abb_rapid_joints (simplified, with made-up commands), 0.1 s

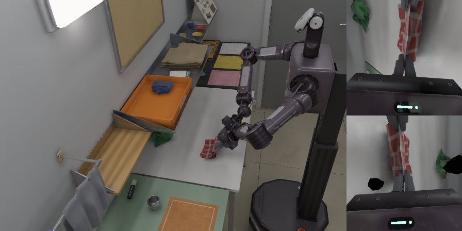R joints 78 16 -124 100 -17 -50 52, 480 55 88, 63 31 -72, 75 0 66, 3. L joints 70 53 -118 114 -7 -52 23, 480 162 86, 65 -7 -75, -75 0 -66, 4. Torso joints 830. Base. Camera 258 1483 1324, 27 -76 -59, -96 -28 -8
T_ROB_R: MoveAbsJ [77.6,16.4,-123.8,100.1,-16.6,-50.4,52.1], v10, fine, tool0;
T_ROB_R: g_MoveTo 3.0;
T_ROB_L: MoveAbsJ [70.0,52.8,-118.1,113.9,-7.1,-52.2,22.6], v10, fine, tool0;
T_ROB_L: g_MoveTo 3.6;
Set_torso [830.4];
Set_base [0.0,0.0,0.0];

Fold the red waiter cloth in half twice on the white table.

T_ROB_R: MoveAbsJ [76.8,15.5,-126.5,100.3,-12.8,-51.9,50.7], v150, fine, tool0;
T_ROB_R: g_MoveTo 0.0;
T_ROB_L: MoveAbsJ [69.0,52.1,-121.7,113.7,0.1,-53.1,18.9], v150, fine, tool0;
T_ROB_L: g_MoveTo 0.3;
Set_base [0.1,0.0,0.0];
